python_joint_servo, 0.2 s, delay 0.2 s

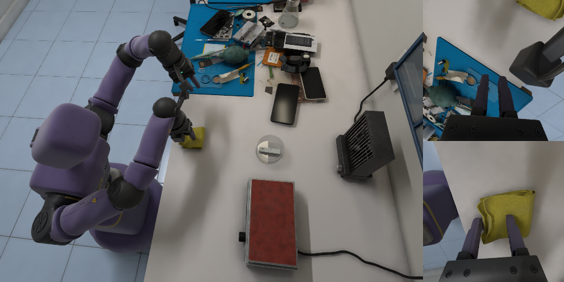R joints 135 -14 -84 61 105 -94 -14, 405 147 16, 12 9 -99, 99 3 12, 36. L joints 153 68 -91 98 100 -106 -41, 420 291 94, 37 0 -93, -88 -31 -35, 14. Torso joints 28. Camera 571 -198 700, -11 44 -89, 99 11 -6
right.servo_j([2.350, -0.250, -1.471, 1.070, 1.829, -1.636, -0.246])
right.gripper.move(0.036)
left.servo_j([2.666, 1.191, -1.589, 1.710, 1.739, -1.850, -0.714])
left.gripper.move(0.014)
torso.move(0.028)

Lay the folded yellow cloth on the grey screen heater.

right.servo_j([2.345, -0.252, -1.475, 1.076, 1.824, -1.631, -0.241])
right.gripper.move(0.028)
left.servo_j([2.667, 1.191, -1.588, 1.710, 1.739, -1.851, -0.714])
